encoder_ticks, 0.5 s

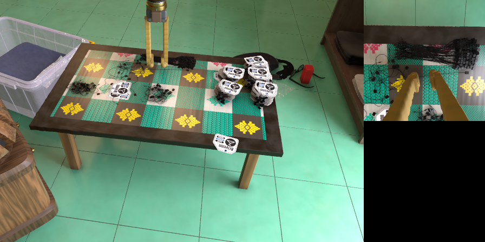R joints 5 65 104 0 11 -58, 827 -64 38, 0 0 -100, 81 -59 0, 27. Camera 237 -897 737, 47 53 -71, 78 -63 4
2100,2788,3228,2048,2176,1385,27

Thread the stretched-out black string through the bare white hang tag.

2100,2806,3220,2049,2165,1384,27
